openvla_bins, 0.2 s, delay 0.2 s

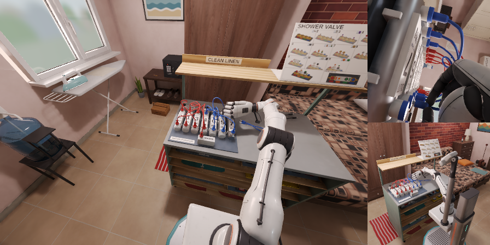R 291 -91 921, -60 -21 77, -79 32 -53, 0, tips 24 52 154, 26 78 156, 9 61 98, -14 57 88, -30 57 79. Base. Head 14 43. Camera 1541, 0 -73 -69

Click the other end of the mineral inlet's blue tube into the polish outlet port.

128 129 129 128 128 128 0 129 135 125 129 122 124 128 128 127 128 128 127 128 128 127 128 128 128 128 128
